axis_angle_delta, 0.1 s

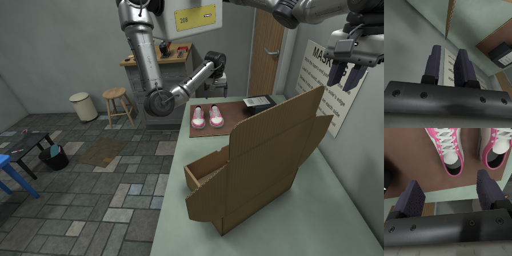R 164 31 135, -5 5 -100, -62 -78 0, 82. L 664 -22 365, 0 0 -100, -99 10 0, 24. Base. Camera 796 -522 564, -68 42 -60, 58 81 -9

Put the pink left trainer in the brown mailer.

right position: 1.6 -1.7 -3.2; rotation: 0.00 0.01 1.00 4.0
left position: 0.0 -0.1 0.0
base: 0.0 0.0 0.0
